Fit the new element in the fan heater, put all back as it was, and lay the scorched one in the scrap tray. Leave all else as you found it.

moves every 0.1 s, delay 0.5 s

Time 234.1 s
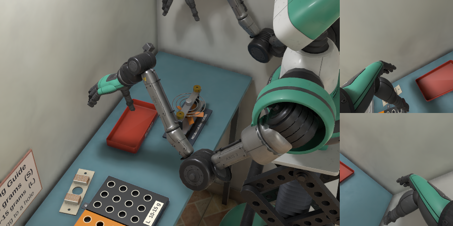C545 R507760639501600500405501532096t515488623i521606624m504606625r487607622l472604602e581775617 L456769537499600500595501468096t515512623i521394624m504394625r487393622l472396602e520773476

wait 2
Li501500500r500511501l500502501
Li502500500m501500500r500542494l502524507
Lm502500500r502564467l506554496
Li502500500m502500500r503553448l507562468
Lr502525452l504540454
Ll502514464
hold
Lr500500498l501500497
R500500499500499500500 Lr500500499l501500498
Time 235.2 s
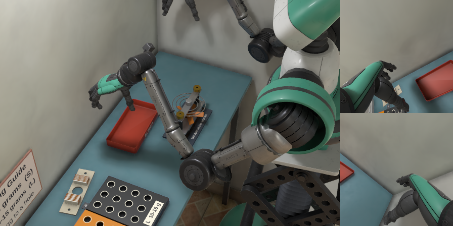C545 R507760639501600500405501532096t515488623i521606624m504606625r487607622l472604602e581775617 L456769537499600500595501468096t515512623i523395624m505394625r488435615l474421609e520773476

R500503495501496500500 Ll501500498
R499507488501490500500e510503502
R499512479502483501500e517504505 Ll500500498
R500516470502476501500e522505505
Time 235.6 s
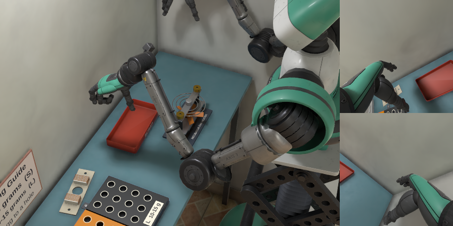C545 R507760639501600500405501532096t515488623i521606624m504606625r487607622l472604602e581775617 L456769537499600500595501468096t515512623i524395624m506394625r490460567l478462564e520773476

R502521460500470501500e526505505
R500500500500500500500 Ll500499499
hold
hold
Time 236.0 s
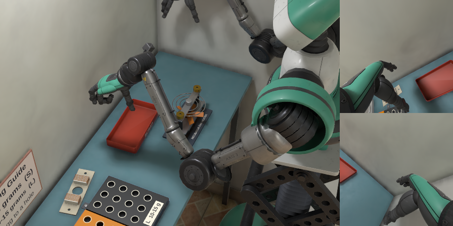C545 R507761636500600501403500525096t515488623i521606624m504606625r487607622l472604602e583776617 L456770537499600500595501468096t515512623i524395624m506394625r490460566l479462562e520773476

L500500500
hold
hold
B498502498
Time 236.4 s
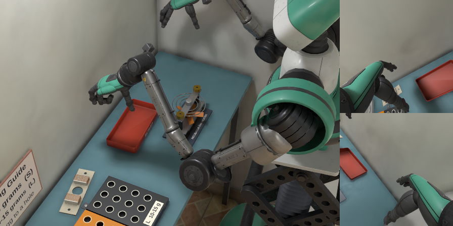C545 R507764630499600503400499508096t515488623i521606624m504606625r488607622l472604602e587777618 L456770537499600500595501468096t515512623i524395624m506394625r490460566l479462560e520773476

B494508493
B489516486
B484524479
B480531473
B476536468
B474539465
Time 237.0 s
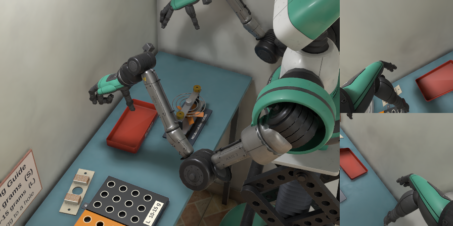C545 R507765630499600502400499508096t515488623i521606624m504606625r488607622l472604602e587777618 L456770537499600500595501468096t515512623i524395624m506394625r490460566l478461560e520773476

B473541463
B473542463
B473541464
B475538466
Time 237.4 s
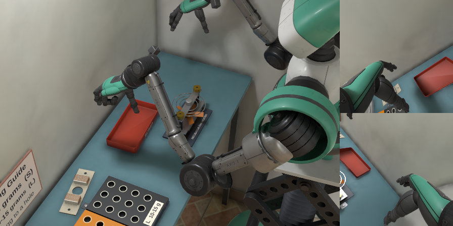C545 R517765624500600502401499514096t515488623i521606624m504606625r488607622l472604602e596777607 L460770535499600500593501462096t515512623i524395624m506394625r490460566l478461560e520773469

B478533470
B482527476
B486519482
B492512489
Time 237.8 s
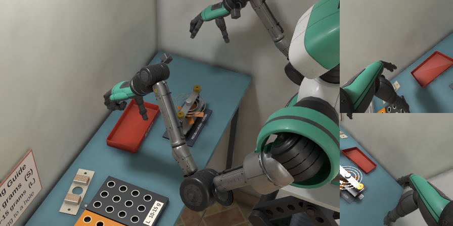C545 R534765611500600502403499525096t515488623i521606624m504606625r488607622l472604602e611777586 L468770529499600500588501452096t515512623i524395624m506394625r490460566l478461560e520773457

hold
hold
hold
hold
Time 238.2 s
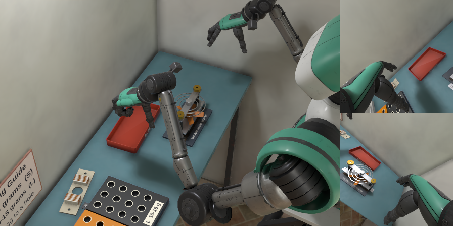C545 R547764599500600503406499534096t515488623i521606624m504606625r488607622l472604602e621777567 L473769522499600501583501445096t515512623i524395624m506394625r490460566l478461560e519773447

hold
hold
hold
hold
